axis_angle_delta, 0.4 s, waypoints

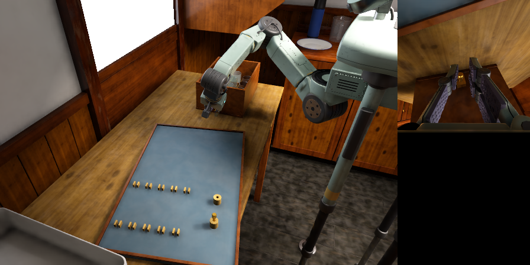R 614 108 49, 29 -48 -83, 96 20 21, 19. Base. Camera 120 952 665, 45 -67 -59, -83 -55 -1

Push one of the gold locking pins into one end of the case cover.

position: 0.8 -0.9 0.2; rotation: 0.96 0.20 0.18 2.7
base: 0.0 0.0 0.0
